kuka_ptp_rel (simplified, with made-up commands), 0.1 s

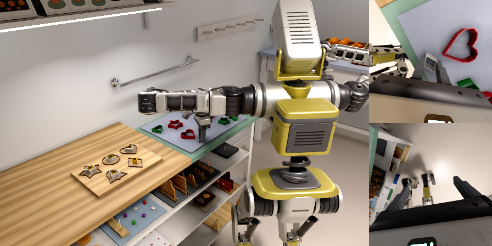R joints 113 61 -93 125 -71 98 -115, 336 -224 201, 0 0 -100, 0 -100 0, 110. L joints 92 88 -109 139 -103 79 155, 267 309 28, 0 0 -100, 98 22 0, 28. Torso joints 350. Base. Camera -902 410 722, 88 -2 -47, -3 -100 -3

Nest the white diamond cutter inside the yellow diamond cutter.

L: PTP_REL {A1 0.52, A2 0.24, A3 0.67, A4 0.27, A5 0.91, A6 0.83, A7 -0.15}
L: GRIP(21.7)
